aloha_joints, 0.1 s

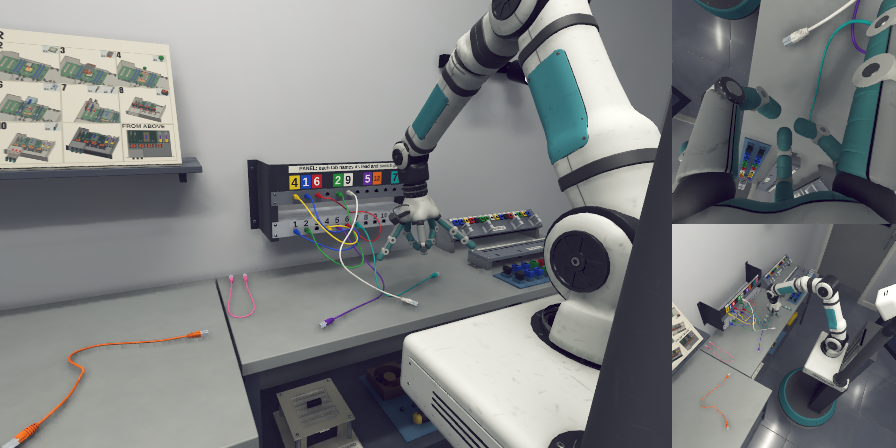R joints 8 24 107 -13 55 34, 540 -117 996, -11 -17 -98, 83 -56 1, 22, tips 0 -19 132, 110 -36 132, 11 16 133, -11 16 133, -113 -37 129. Torso joints 703. Base. Camera -144 447 1308, 87 -40 -27, -41 -91 2
[0.146, 0.417, 1.863, -0.230, 0.958, 0.593, 0.14, 0.000, -0.019, 0.132, 0.110, -0.036, 0.132, 0.011, 0.016, 0.133, -0.011, 0.016, 0.133, -0.113, -0.037, 0.129, 0.703, 0.000, 0.000, 0.000]

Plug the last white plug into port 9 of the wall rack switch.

[0.145, 0.433, 1.852, -0.228, 0.970, 0.644, 0.14, 0.000, -0.019, 0.132, 0.113, -0.037, 0.129, 0.011, 0.016, 0.134, -0.011, 0.016, 0.133, -0.113, -0.037, 0.129, 0.703, 0.000, 0.000, 0.000]
